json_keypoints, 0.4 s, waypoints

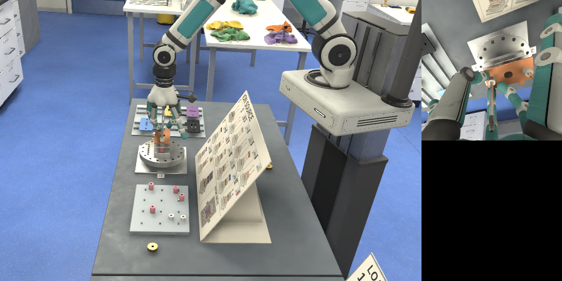R 552 -174 119, 0 0 -100, 100 1 0, 23, tips 0 -20 146, 112 -37 130, 11 15 146, -12 16 147, -113 -37 129. Base. Camera 911 1027 793, -35 -79 -50, -93 37 8
{"arm": {"points": [552.4, -173.4, 238.8, 530.9, -173.8, 118.8, 573.6, -173.6, 118.7], "thumb": [0.0, -19.6, 146.3], "index": [112.4, -36.6, 129.5], "middle": [11.2, 15.3, 146.5], "ring": [-11.5, 15.7, 146.5], "little": [-112.8, -36.6, 129.2]}, "base": [0.0, 0.0, 0.000]}

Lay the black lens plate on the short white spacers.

{"arm": {"points": [552.5, -173.2, 310.1, 528.7, -173.7, 190.1, 576.3, -173.4, 190.1], "thumb": [0.0, -23.2, 146.3], "index": [112.1, -36.4, 129.7], "middle": [13.7, 18.8, 146.5], "ring": [-13.5, 19.2, 146.5], "little": [-112.8, -36.4, 129.1]}}
